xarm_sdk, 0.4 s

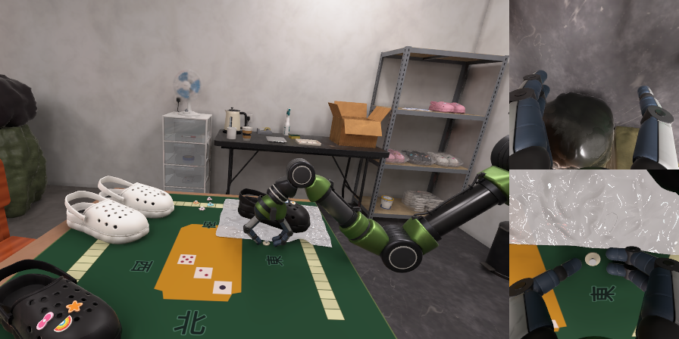R 681 -316 753, 0 0 -100, -100 -7 0, 32, tips 0 -25 130, 12 23 131, -12 24 130. L 564 221 372, 20 0 -98, -98 0 -20, 126, tips 0 75 145, 12 -74 147, -12 -74 147. Camera 777 384 1192, -6 -95 -29, -100 3 8
right.set_servo_cartesian([680.9, -315.5, 752.6, 179.9, 0.0, -85.8])
right.set_gripper_position(214)
right.move_thumb(0.0, -25.3, 129.7)
right.move_index(11.5, 23.5, 130.7)
right.move_middle(-11.5, 23.7, 130.4)
left.set_servo_cartesian([564.0, 220.8, 372.3, -168.3, 0.0, -90.0])
left.set_gripper_position(850)
left.move_thumb(0.0, 75.2, 145.4)
left.move_index(11.5, -74.1, 146.5)
left.move_middle(-11.5, -74.1, 146.5)

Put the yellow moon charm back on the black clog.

right.set_servo_cartesian([681.8, -315.8, 751.5, 179.7, 0.0, -85.8])
right.set_gripper_position(118)
right.move_thumb(0.0, -17.8, 129.7)
right.move_index(11.5, 15.4, 130.7)
right.move_middle(-11.5, 15.5, 130.4)
left.set_servo_cartesian([564.0, 220.7, 372.2, -168.3, 0.0, -90.0])
